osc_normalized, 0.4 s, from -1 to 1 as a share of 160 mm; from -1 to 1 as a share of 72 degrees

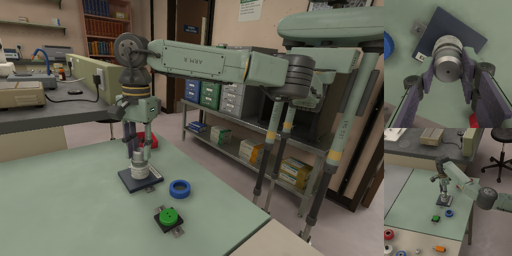R 837 -223 86, 0 0 -100, 39 -92 0, 33. Camera 1071 175 333, -69 -63 -36, -69 72 6

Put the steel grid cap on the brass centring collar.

[0.000, 0.000, 0.005, 0.000, 0.000, 0.000, 0.22]
